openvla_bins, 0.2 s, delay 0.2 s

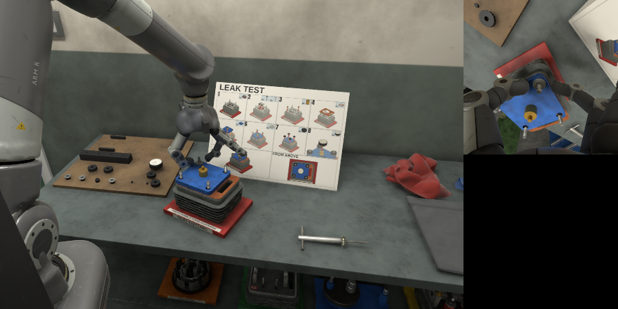R -91 21 941, 1 85 52, 88 -25 40, 34, tips 0 -30 158, 30 123 158, 0 27 161, -30 124 158. Base. Camera 622, 0 -86 -52

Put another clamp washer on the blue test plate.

119 117 123 128 128 128 56 128 128 128 128 128 128 128 128 128 128 128 128 128 128 128
